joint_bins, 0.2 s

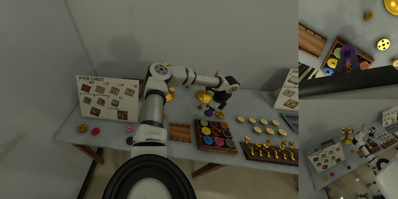R joints 0 99 104 89 81 77 56, 652 -378 130, 0 1 -100, 61 -79 -1, 14. Torso joints 687. Base. Head 0 48. Camera 249 0 697, 67 0 -74, 0 -100 0

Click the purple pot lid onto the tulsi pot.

139 129 127 139 129 127 106 0 128 128 128 128 128 128
